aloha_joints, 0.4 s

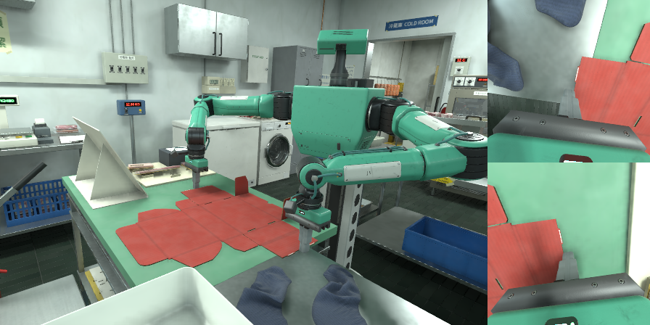R joints 86 64 -101 110 -98 76 -123, 528 -355 12, 1 -1 -100, -17 -99 1, 0. L joints 81 40 -93 92 82 -82 43, 624 213 12, 0 1 -100, -17 -99 -1, 0. Torso joints 622. Base. Camera 1260 538 427, -73 -63 -26, -66 75 4
[1.408, 0.699, -1.619, 1.610, 1.432, -1.427, 0.758, 0.00, 1.494, 1.113, -1.770, 1.913, -1.710, 1.332, -2.152, 0.00, 0.622, 0.000, 0.000, 0.000]

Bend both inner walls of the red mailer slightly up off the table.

[1.438, 0.697, -1.593, 1.631, 1.460, -1.467, 0.771, 0.00, 1.526, 1.116, -1.742, 1.936, -1.677, 1.370, -2.143, 0.00, 0.622, 0.000, 0.000, 0.000]
